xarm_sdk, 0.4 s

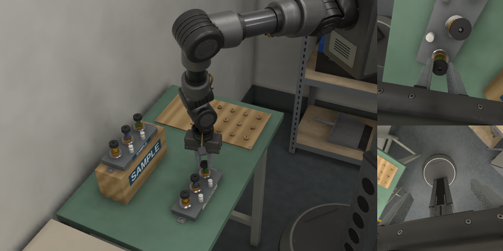R 306 -80 478, 0 0 -100, 0 -100 0, 110. L 101 605 71, 0 0 -100, 62 79 0, 25. Base. Camera -889 1000 1125, 72 -26 -64, -37 -93 -5
right.set_servo_cartesian([305.6, -80.4, 478.3, 179.9, 0.0, 0.0])
right.set_gripper_position(850)
left.set_servo_cartesian([100.9, 605.0, 71.5, -179.8, 0.1, 141.9])
left.set_gripper_position(195)
base.move(0.0, 0.0, 0.0)

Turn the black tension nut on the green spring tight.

right.set_servo_cartesian([305.5, -81.3, 478.2, 180.0, 0.0, 0.0])
left.set_servo_cartesian([100.5, 603.5, 72.2, -180.2, -0.1, 92.3])
left.set_gripper_position(118)
base.move(0.1, 0.0, 0.0)
